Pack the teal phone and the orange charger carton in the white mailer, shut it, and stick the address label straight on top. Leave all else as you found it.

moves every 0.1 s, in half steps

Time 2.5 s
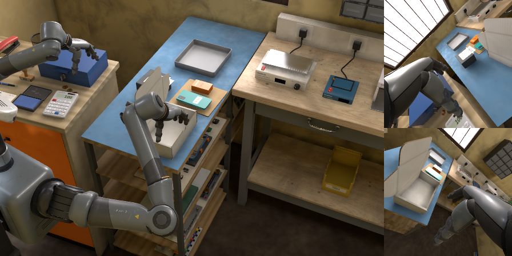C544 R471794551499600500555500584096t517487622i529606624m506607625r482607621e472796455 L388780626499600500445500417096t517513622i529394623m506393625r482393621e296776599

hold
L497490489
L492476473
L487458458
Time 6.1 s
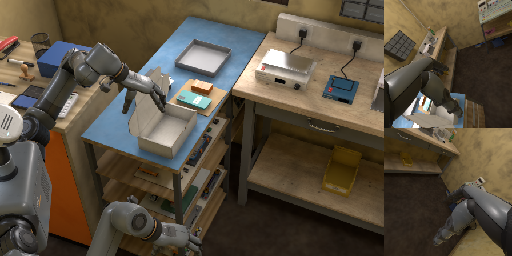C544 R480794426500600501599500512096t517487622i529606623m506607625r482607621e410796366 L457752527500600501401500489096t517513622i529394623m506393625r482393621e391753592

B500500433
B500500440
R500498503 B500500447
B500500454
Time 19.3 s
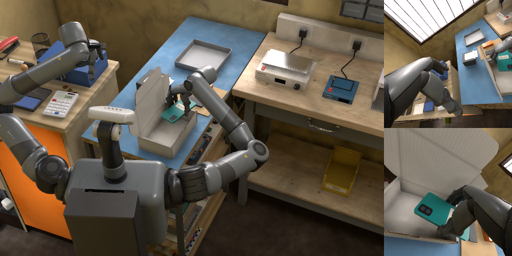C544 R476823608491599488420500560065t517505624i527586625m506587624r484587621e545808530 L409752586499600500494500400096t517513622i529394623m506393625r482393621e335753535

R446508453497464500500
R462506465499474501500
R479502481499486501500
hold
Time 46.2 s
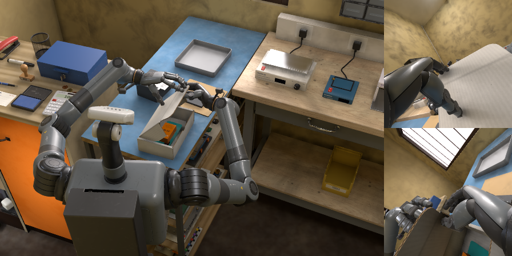C544 R479811622400497494494508599024t515526624i525566625m506568625r486566620e537837514 L473807610565572476427568506096t517513622i529396624m506391624r482393621e368802560

R499498499t501497500i500502500r500504500 L513510495509500525500
L510512495509500525500
Rt504499500m500499500 L507514498508500524500m500503501
L504516498508500521500m500504501
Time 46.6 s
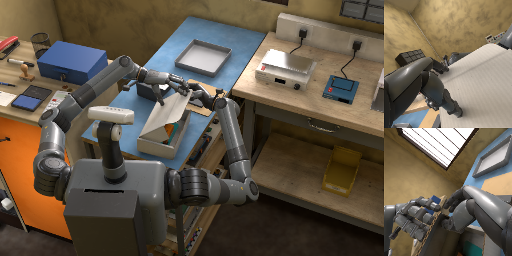C544 R479811622400497494494508599028t513523623i525567625m506567625r486568621e537837514 L475809609552583482417555510096t517513622i529396624m506390623r482393621e369796561

Rt506502500 L503516497506500517500i500497499m500505501
Rt507503500 L501514499503502514500m500507502e506480503
Rt508503500 L500512497502502510500
R503494500500500500500t509504500 L500508497m500508502
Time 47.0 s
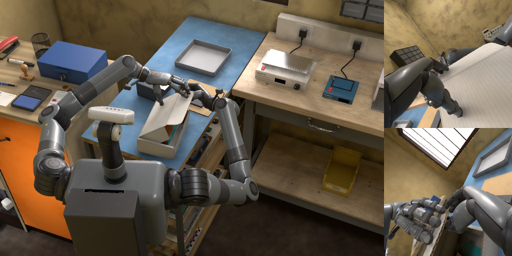C544 R479811622400497494494508600028t513522623i525567625m506567625r486568621e537838514 L475811610547587484413548512096t517513622i529393623m506390624r482393621e370792562

R524496495505494491500t509505500 L499498499m500509502
R549498488511486483500t509505500 L496488499497502497500m500509502
R571502482515480475500t506504500 L492486500494502489500i500501500m500508502
R581506477519476468500t502502500 L486490503492500482500m500504501
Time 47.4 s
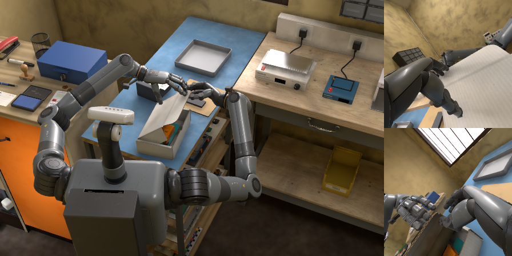C544 R491811618402512483483500599023t522527623i525567625m506567625r486568621e540834516 L473808610551584482416554511096t517513622i529394623m506398626r482393621e369793561

R574502470521472462500t496500500 L475500509492500479500m500501500
R559500462524468459500t495499500 L465516514492500479500m500499500
R548496454525466458500t495499500 L462526511491498483500m500498500
R539494449527466457500 L463528504491496489500m500497500
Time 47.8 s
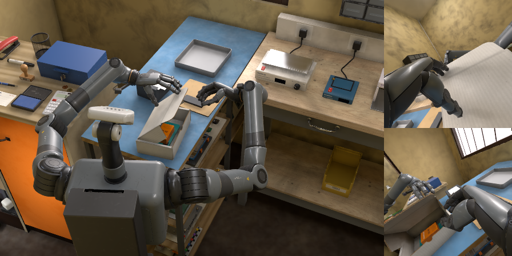C544 R504813609417545468460491591023t517527623i525567625m506567625r486568621e545824519 L466811612563575478424565506096t517513622i529394623m506397626r482393621e365801559

R525488452528466455500 L465530497493492496500m500497499e463518484
R510486457528466455500 L464530491493490502500m500497499
R497484462528466455500 L464532486495488509500
R490484466527466457500 L468534484496486513500
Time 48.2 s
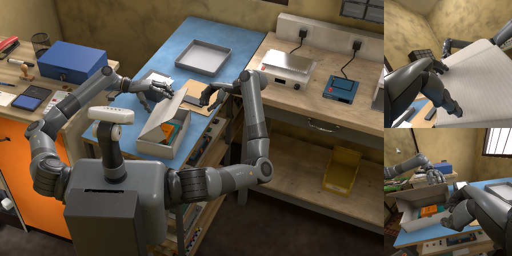C544 R506811600447576463435491575023t517527623i525567625m506567625r486568621e549817520 L459818610562575480423563497096t517513622i529394623m506391624r482393621e356804555

R487482467527466457500 L473536485495486514500
R483480465527466457500 L478536488495486512500
R482480464527466457500 L492528500494490500500m500503501
R482482464525468458500e518458495 L502522513493496490500
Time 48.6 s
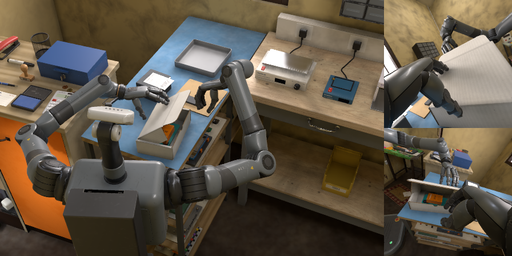C544 R504807592484595472417502555023t517527623i525567625m506567625r486568621e551810522 L455824609562576482421561487096t517513622i529394623m506391624r482393621e348805551

R483482465525468458500e524446489 L506518520492498488500m500504501
R484484464524468459500e522444488 L508518521494498489500
R488488469520474467500e519452485 L508512512495500493500
R492492476515480475500e512468490 Lm500503501
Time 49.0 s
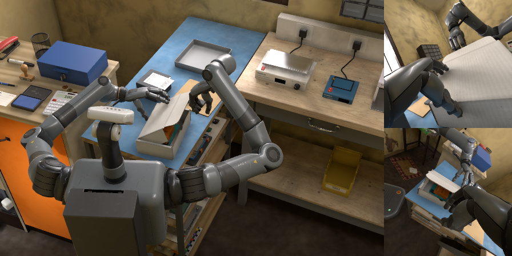C544 R502805586513598487410517540023t517527623i525567625m506567625r486568621e555799519 L456827612567571480426566484096t517513622i529394623m506392624r482393621e352810552

R495494487509488487500 L501502501500500500500
R498498496504496496500 Lm500503501
hold
L503500500
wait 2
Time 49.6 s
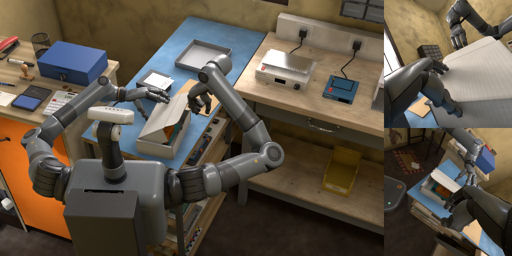C544 R502804585520598493409521536023t517527623i525567625m506567625r486568621e556797518 L456826612568571480427566484096t517513622i529394623m506393625r482393621e352810552

hold
hold
hold
hold
hold
hold
hold
hold
hold
Lm500502500
hold
hold
hold
Lm500501501
hold
hold
hold
Lm500501500
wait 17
Lm500501500
Lm500501500
Lm500501500
Lm500500501
hold
hold
Lm500501500
hold
hold
hold
Lm500501500
hold
hold
Lm500501500
hold
hold
hold
hold
hold
hold
hold
hold
hold
hold
hold
hold
hold
hold
Lm500502501
hold
hold
hold
hold
hold
hold
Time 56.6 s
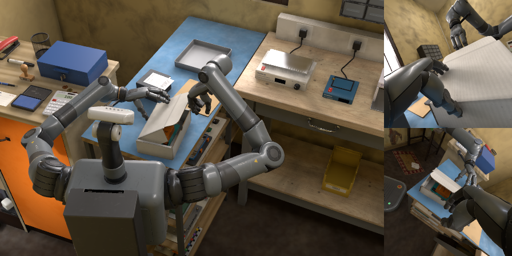C544 R502804585520598492409521536023t517527623i525567625m506567625r486568621e556797518 L456827612568571480427566484096t517513622i529394623m506393625r482393621e352810552

R490498510498496493500 L500502500500496503500
R482494519495492487500e480476536 L500502497500492503500
R478492523494492486500e477470539 L499502499502492504500
R480494522494492486500e480472533 L499502499502492504500m500502500
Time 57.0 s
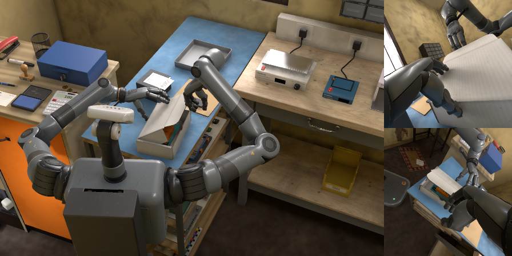C544 R498803589529595490410530530023t517527623i525567625m506566624r486568621e553793525 L456827612567572484426565481096t517513622i529394623m506393625r482393621e350809551

R486502512e491482516
R493508505501498499500e504490496 L501500499
R499516501503500503500m500505501e512496484
R499520501502500504500m500507501e512496484
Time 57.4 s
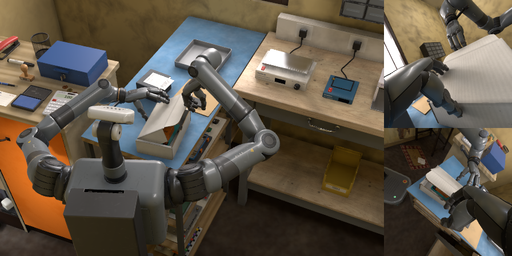C544 R498804589530595491410531529021t517527623i525567625m506562623r486568621e552790525 L456827611567573485426564480096t517513622i529394623m506394625r482393621e349808550

R497516503500500506500m500508502
R497508503500500503500m500509502
Rm500511503 Lm500499500
R496504502m500511503
Rm500511503 Lt501498501
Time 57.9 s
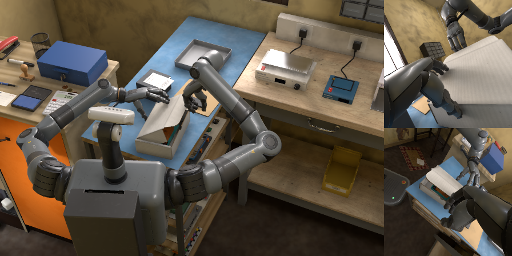C544 R498806589528596492409529529022t517527623i525567625m506564624r486568621e554789524 L456827611567573485426564480096t516514621i529394623m506394624r482393621e348809550

Rm500511502 Lt502498501
Rm500512502
hold
R494510503m500512502 L503502500
R493516505499498501500m500512502 Lt502497501
R493520505499498504500 Lm500499500
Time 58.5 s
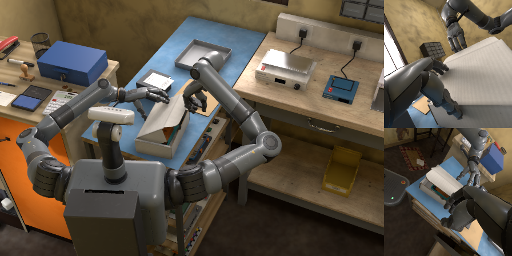C544 R498806590527596492409528529023t517527623i525567625m506565624r486568621e554790523 L456826611567573485426564480096t516515621i529394623m506393624r482393621e348809550

R493522505500498506500m500513502
R493524502502498507500 L506504500t503494502
R493526502502500510500m500514502
R492526503502500510500m500515502 Lt503492503
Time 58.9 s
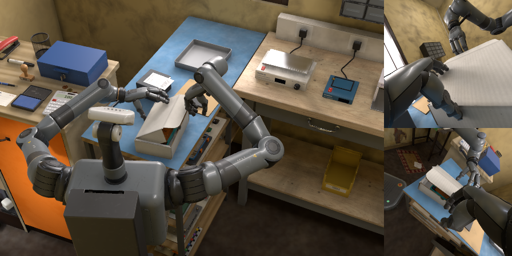C544 R498811590520598494407521530022t517527623i525567625m506564624r486568621e556792520 L456826612567573485426564480096t516517620i529394623m506393624r482393621e348809550

R492526503502498510500
R492520503502498507500m500516503 Lt504491503m500500501
R490514505m500517503 L507504498t504490503
Lt504489503
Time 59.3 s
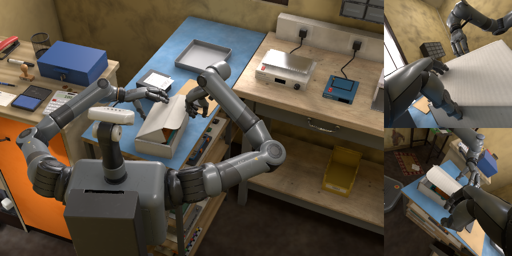C544 R498813590516599496406516530022t517527623i525567625m506565624r486568621e557794517 L456826612567573486426564480096t516516620i529394623m506392625r482393621e348809550

Rm500518503
Lt505488504
Rm500518502
Rm500518502 Lt505487504
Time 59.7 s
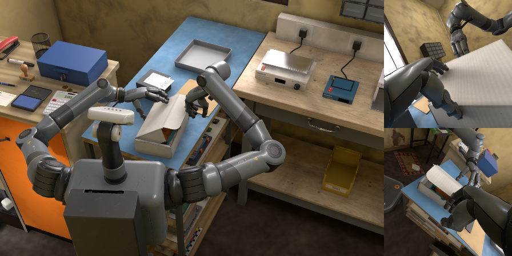C544 R498813590516599496406516530023t517527623i525567625m506565624r486568621e557794517 L455826612567573486426564480096t516516621i529394623m506392625r482393621e348809550

Rm500518502 Lt505486504
Rm500518502
Rm500518502
Rm500518502 Lm500502500
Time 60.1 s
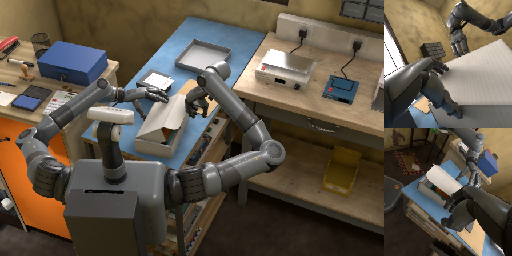C544 R498814590516599496406516530023t517527623i525567625m506567624r486568621e557794517 L455826612567573486426565481096t516515621i529394623m506392624r482393621e348809550

Rm500518502 Lt505487503
R490502502 Lt505488503m500503501
hold
R490502502499498501500m500517502 Lt505489503
Lt505490502
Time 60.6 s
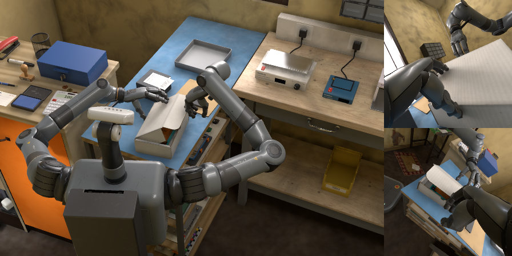C544 R498813590516599496406516530024t517527623i525567625m506568625r486568621e557794517 L455826612567573486426565481096t517514621i529394623m506391624r482393621e348809550

Lt505491502m500504501
Rm500516502 Lt505492502m500505502
Lt504494501
Lt504495501m500506502
hold
Lm500506501
Lm500506501
Rm500515503
hold
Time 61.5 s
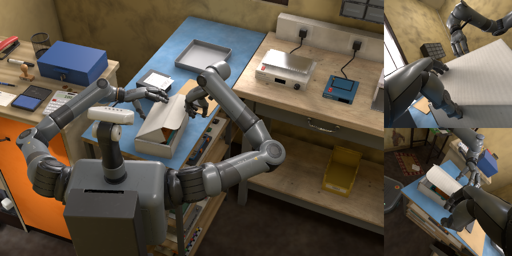C544 R498814590516599496406516530024t517527623i525567625m506568626r486568621e557794517 L455826612568572486426565481096t517515620i529394623m506392624r482393621e348809550

Lt504493502m500507502
hold
Rm500514501
Rm500513501
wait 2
Rm500513502 Lm500507501
R492510503500498503500
R490524505503498511500
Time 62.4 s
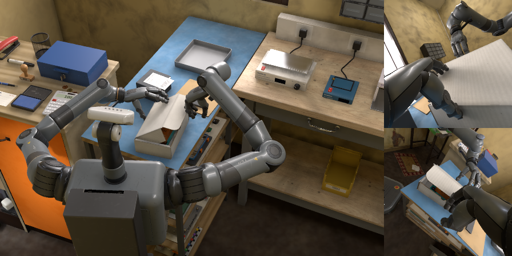C544 R498815590514599496406514530024t517527623i525567625m506568625r486568621e557795517 L455826612568572486426565481096t517515621i529394623m506392624r482393621e348809550

R487534505506498520500 Lm500508502
R489534503507498525500m500512501 L508504497
R489532503508498527500
R489530503508500529500 L508502497497498500500
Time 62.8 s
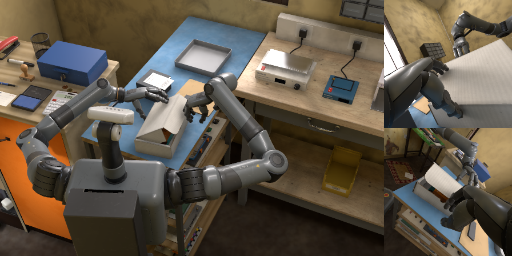C544 R495822591496600502405495530025t517527623i525567625m506571625r486568621e559800512 L455826612567572485426565481096t517514621i529394623m506393625r482393621e348809550

R486528503510500531500m500508501 L507502498
R485528502510498531500m500507501 Lm500508501
R483526503510498528500m500506501
R482526505510500528500m500504501 L504502498m500506501
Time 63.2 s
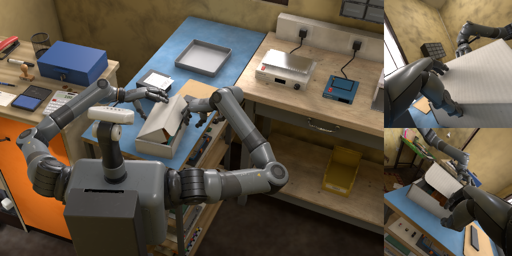C544 R492827592474596508408473528026t517527623i525567625m506572625r486568621e559809506 L456826612568572486427565480096t518513621i529394623m506395625r482393621e348809550

R480524506508500529500
R479522505508500529500m500502501 L503502497497498500500t502496501
R482516505507500522500m500501501 Lm500504500
R490508502503500511500 Lt501496500m500503500
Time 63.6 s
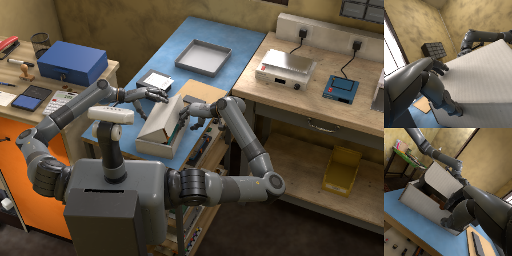C544 R487831594457590513415455527026t517527623i525567625m506571626r486568621e557818502 L456827612568572486427565479096t518512622i529394623m506397625r482393621e348809550

R494502500502500504500m500500501 Lm500501500
Rm500499500 Lt501496501
Lt500497501m500500501
Lm500499500
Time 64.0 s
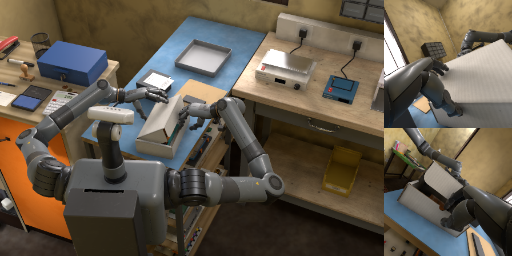C544 R487831594456589513415454526024t517527623i525567625m506568625r486568621e557819502 L456827612568572485427565479096t518512621i529394623m506396625r482393621e348809550

Lm500498500
Rm500501500
Rm500500499 Lm500498500
Lm500498499
Lm500498499
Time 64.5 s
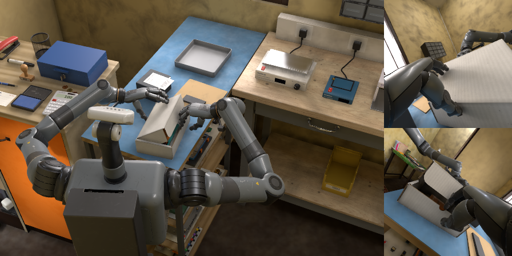C544 R487831594456589514415454526023t517527623i525567625m506567624r486568621e557819502 L456827612568572485427564479096t517511622i529394623m506394625r482393621e348809550

hold
hold
Rm500502501
hold
hold
hold
hold
Rm500502501
hold
hold
hold
Lt500497500
hold
hold
hold
R500500500 Lt501498501
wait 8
Rm500501500
L503500500500500500500
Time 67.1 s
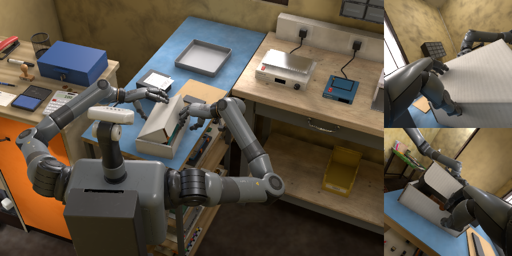C544 R487831594456589514415454526024t517527623i525567625m506567625r486568621e557819502 L456827612568572485426564479096t517511622i529394623m506393624r482393621e348809550

R507498498500498503500 L503500500502500504500t502497500
R511494497503498506500 L506500500503498508500
R504496498m500502500 L510502498503498511500e497476506
R494500500500500503500 L510504495503500514500m500501501e500472508
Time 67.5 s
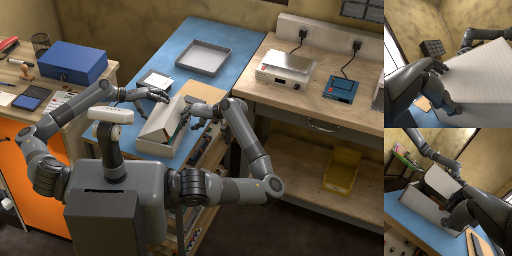C544 R488830593454588514416452525023t517527623i525567625m506565624r486568621e557819501 L456827612564576487423561479096t518509622i529394623m506392624r482393621e348806551

R492502503m500504501 L508506497503500517500e502470510
L508510497505500518500e503468511
Rm500505502e503494503 L511510497505500518500m500503501
R500500500 L511510497504500520500
